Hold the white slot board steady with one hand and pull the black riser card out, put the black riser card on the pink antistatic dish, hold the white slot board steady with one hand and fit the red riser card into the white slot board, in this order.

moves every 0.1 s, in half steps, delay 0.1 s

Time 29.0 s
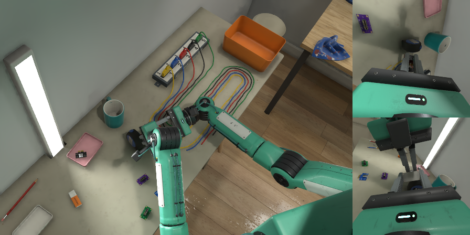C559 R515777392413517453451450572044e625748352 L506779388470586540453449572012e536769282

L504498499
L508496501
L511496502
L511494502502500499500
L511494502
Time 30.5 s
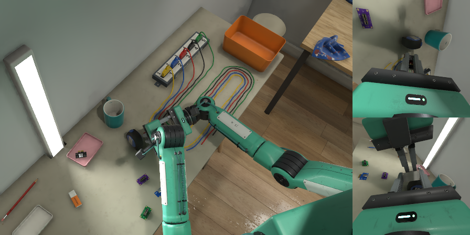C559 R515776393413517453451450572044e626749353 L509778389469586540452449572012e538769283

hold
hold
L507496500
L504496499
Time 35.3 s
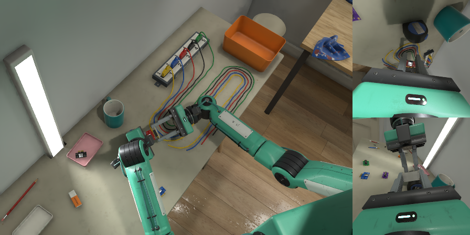C559 R517776393414517453451450572044e627749353 L509781391517575564451450571023e533770275

hold
hold
hold
hold
L523492508
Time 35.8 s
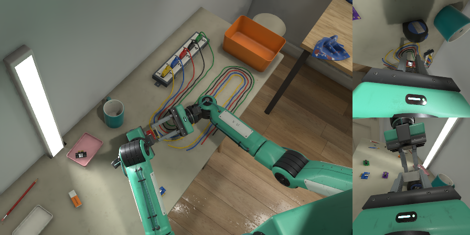C559 R517776393414516453451450571044e627749353 L509781391517575564451450571023e534770275

hold
hold
L519492506
hold
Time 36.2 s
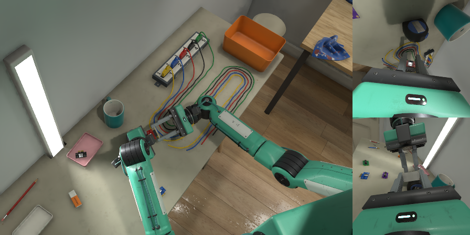C559 R517776393413517453451450572044e627749353 L509781391518575564451450572023e534770275

hold
hold
L511494502
L505496496504504495500
L495496489506508491500
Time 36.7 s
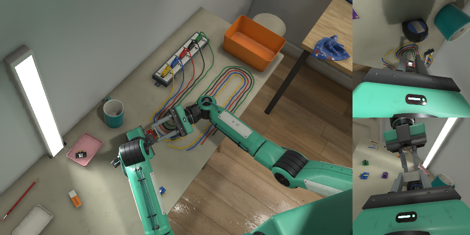C559 R516776393413517453451450572044e626749353 L509781391518575564451450572023e533770275

L490492483511512485500
L497486485517516476500e486500491
L510480490521522468500e492500499
L522478496524526465500e493498507
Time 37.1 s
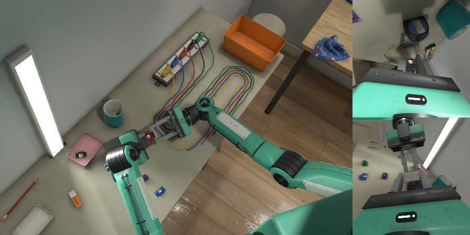C559 R515777392413517453451450572044e625748352 L508780389534565568451451572023e530770272

L526478501526524464500e495498513
L520486503521520470500e498498518
L511494502515514479500e497496520
L506496501509508489500
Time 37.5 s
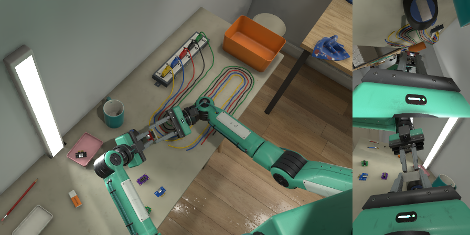C559 R515777392413517453451450572044e625749352 L512777389558543569451450572023e530770274

hold
hold
hold
L502498499500500500477
hold
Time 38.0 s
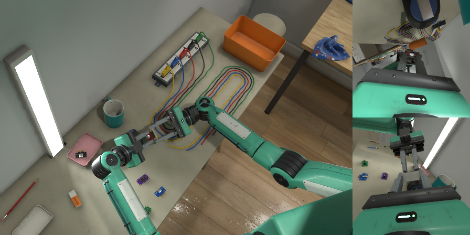C559 R515777392413517453451450572044e625748352 L512776389561539569451450572023e530769275

hold
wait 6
L502500499
L500500497
L498500497498500501500
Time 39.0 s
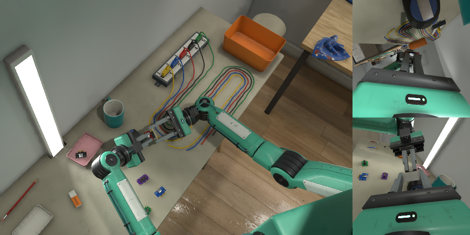C559 R515777392413517453451450572044e625748352 L512777389562538569451450572012e529769276

hold
hold
hold
L504498499
hold
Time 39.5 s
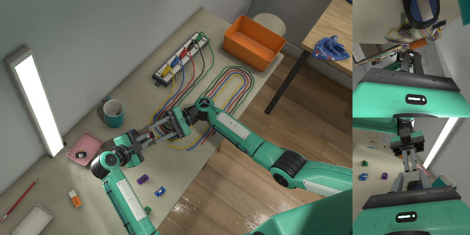C559 R514777392413517453451450572044e625748352 L511777389562539568451450572012e529769276

L504496499
hold
hold
hold
R503498498500500500520
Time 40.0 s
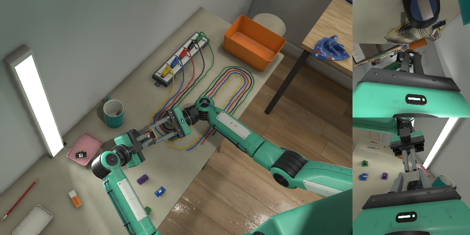C559 R515777392413517453451450572044e625748352 L512776389561539569451450572012e529769276

hold
hold
hold
R506496501 L499500498
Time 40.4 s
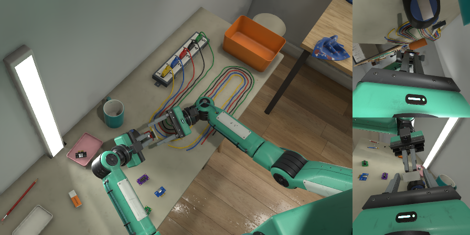C559 R515777392414517453451450572064e625748352 L512776389561539568451450572012e529769275

R513496505 L492502496
R525492511 L483506490
R540490518 L473510487500500503500
R552488524 L470516482500502510500
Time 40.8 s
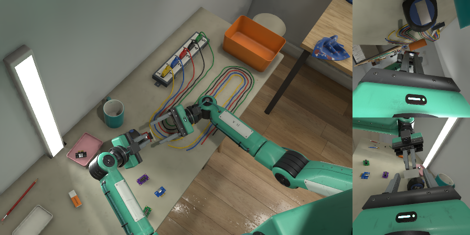C559 R518776394414517453451450572064e627749353 L509778388561540568452450572012e528769275

R557484528 L472518478499504523500
R561480530 L478518476497506537500
R562478532 L487516475495508551500
R562476532 L491514474493510559500e478498469
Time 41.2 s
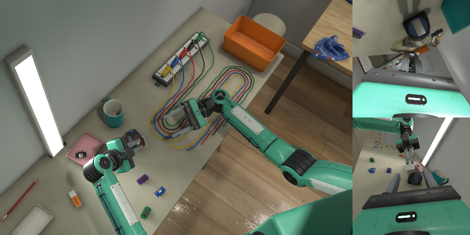C559 R530773400414517453451450572064e636751355 L503782384554552566465443574012e523769271

R561472530 L493512473496512562500e479498468
R558472530 L493512473494512563500e478496466
R552476524 L493512473494510563500e478494466
R540480518 L491510474496510562500e481494467
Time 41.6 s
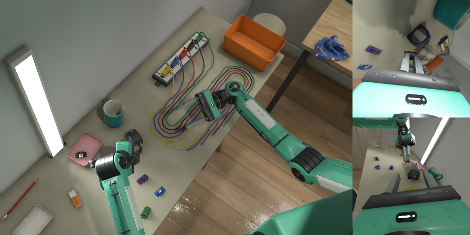C559 R542767407414517453451450572064e644752358 L501785378529575559500438579012e518768263

R529486513 L490510473496512562500e484494467
R516490508 L490508473494512563500e486494471
R508496501 L490506475494510563500e489494474
L490504475494510563500e490494473
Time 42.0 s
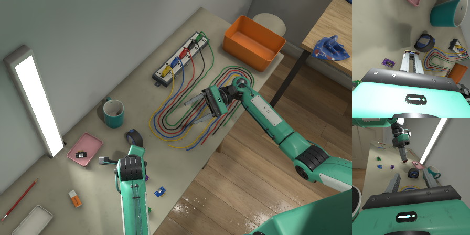C559 R547765410414517453451450571064e648751360 L499787373497584555533450580012e514767256

L490502475494512563500e493496473
L491504474494512563500e497496472
L491502474496510562500e499496474
L494506477496510557500e500498476
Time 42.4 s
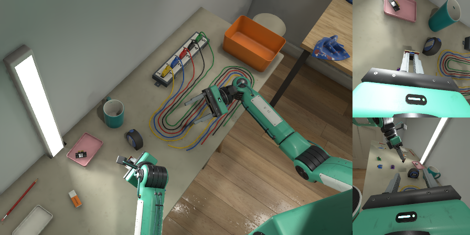C559 R547765410414517453451450571064e648751360 L496788368463577553558475577012e513765249

L494516482496508550500e503498480
L495528486497506537500e507500485
L497536490499504523500
L499538496500502510500
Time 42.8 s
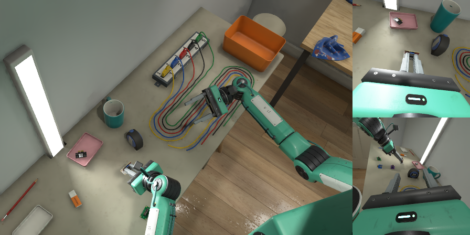C559 R547765410414517453451450571064e648751360 L495793365443563553567497574012e513765244

L500530497
R502498499 L502518499
hold
hold
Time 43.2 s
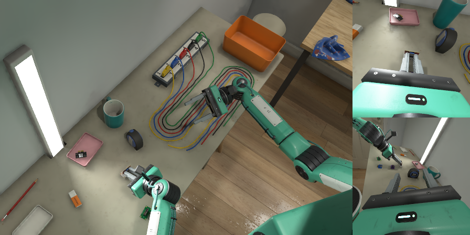C559 R547765410414517453451450571064e648751360 L495799364442561554567499574012e514765243

hold
L500500497
L502504499
L502506499
L502506499
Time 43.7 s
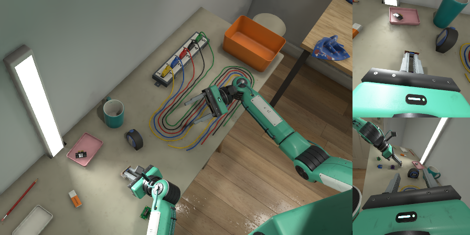C559 R547765410414517453451450571064e648751360 L495800364442561554567499574012e515765243

L502508499
L502510499
L502508499
L502498499
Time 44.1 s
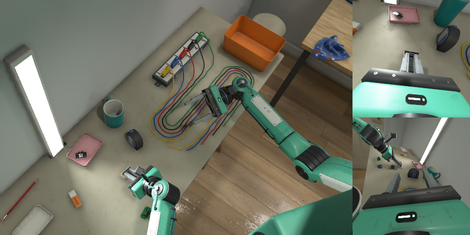C559 R547765410414517453451450571064e648751360 L495801364442561554567499574012e515765243

hold
hold
L500498497
hold
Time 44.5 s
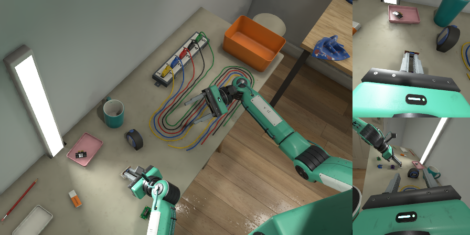C559 R547765410414517453451450572064e648751360 L495801365442561554567499574012e515765243

hold
hold
L502498499500500500528
hold
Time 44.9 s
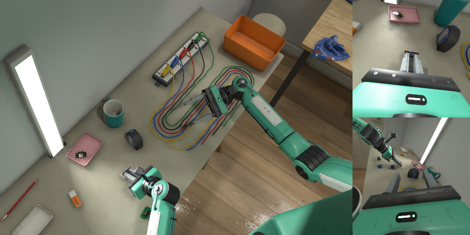C559 R547765410414517453451450571064e648751360 L495801364442561554567499574012e515765243

hold
hold
L503496498
L507492493
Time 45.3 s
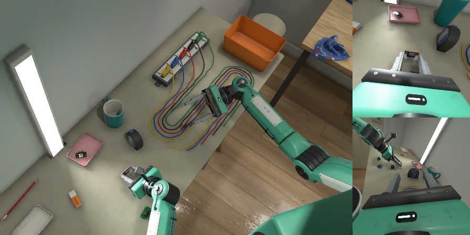C559 R547765410414517453451450571064e648751360 L495801364442562554567499574040e515765243

L513484488
L520472480
L527458476
L533442471
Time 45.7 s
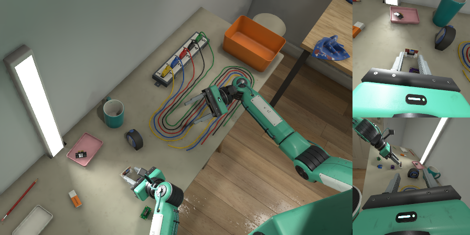C559 R547765410414517453451450571064e648751360 L498797361442562554567499574040e515765241

L535426467
L537412466e509500486
L537408466e513502491
L535414467e513504498
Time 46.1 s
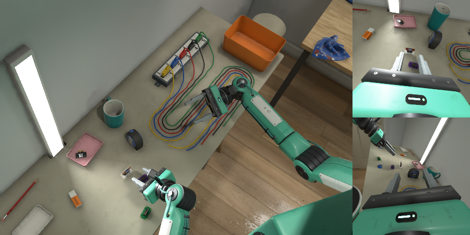C559 R547765410414517453451450571064e648751360 L505781355442562554568499574040e516764237

L529428475
L520450483
L512470489
L505486494
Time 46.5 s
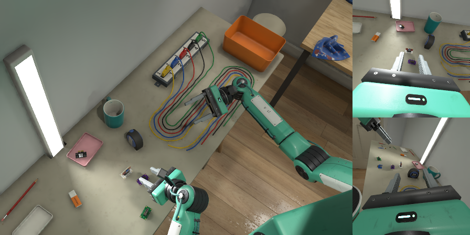C559 R547765410414517453451450571064e648751360 L510768350442562554567499574040e518765236

L503494498501500502500
hold
hold
hold
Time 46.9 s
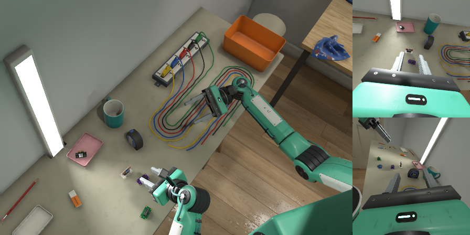C559 R547765410414517453451450571064e648751360 L511767349442561554567499574040e519765236

hold
hold
hold
hold
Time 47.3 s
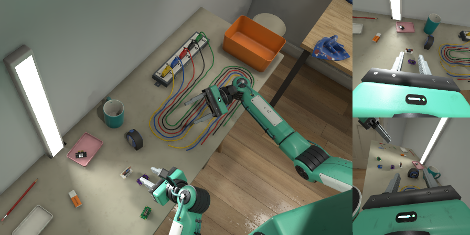C559 R547765410414517453451450571064e648751360 L511767349442561554567499574040e519765236

hold
hold
hold
hold
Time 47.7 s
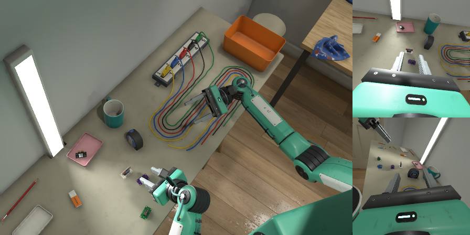C559 R547765410414517453451450571064e648751360 L511767349442561554567499574040e519765236

done
